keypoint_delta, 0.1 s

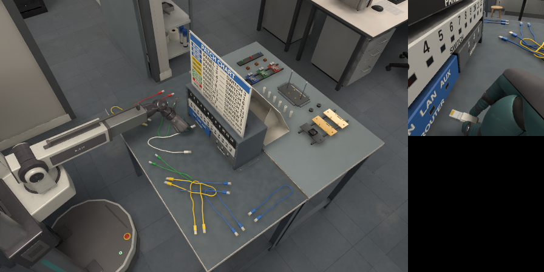R -81 1339 1052, 43 83 35, 52 9 -85, 0, tips 17 36 123, 16 59 122, 7 33 70, -8 29 64, -17 31 56. Base. Camera 1400, 0 80 59, 100 0 0

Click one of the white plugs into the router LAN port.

R501501501501499500501499500t502516494i502487496m500500500r500500499l501500500
